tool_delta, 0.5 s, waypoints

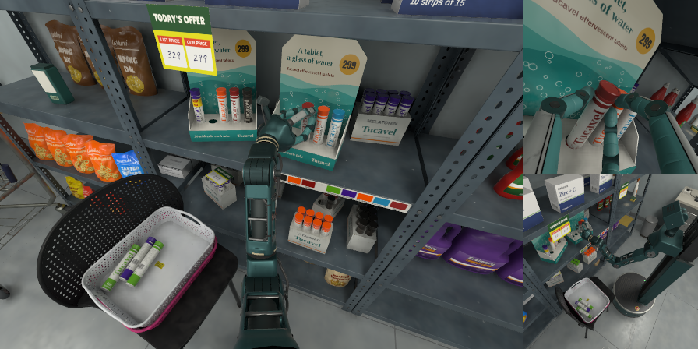R 128 305 569, 77 -12 63, 64 3 -77, 25, tips 0 -34 158, 13 7 152, -11 6 153. Base. Head 9 43. Camera 851, 0 68 74, 100 0 0

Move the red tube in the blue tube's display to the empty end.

R547466474506510504485t500509498i497498499m506497497 E497503
